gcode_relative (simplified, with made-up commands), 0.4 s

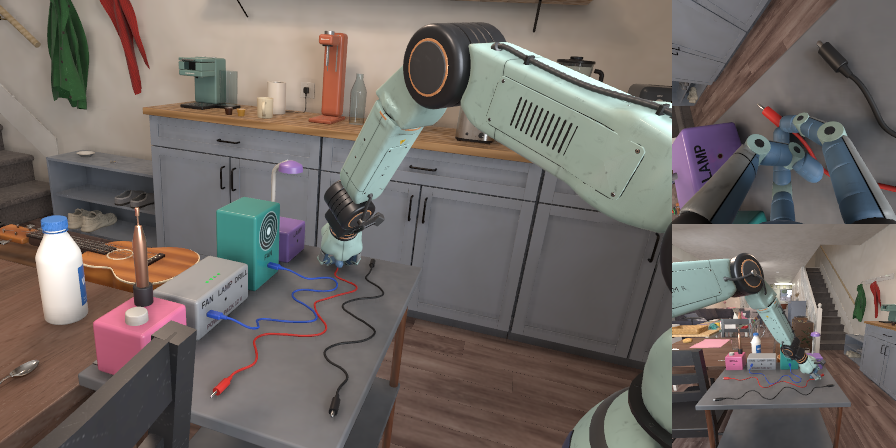R 444 -574 18, 19 -64 -74, -21 71 -67, 12, tips 0 28 102, 7 0 144, -7 1 143. Base. Camera 242 441 471, 19 -92 -34, -97 -23 6

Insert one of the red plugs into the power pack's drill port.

G91 G1 X-8.9 Y22.3 Z43.3 A2.1 B2.8 C9.3 S11.1
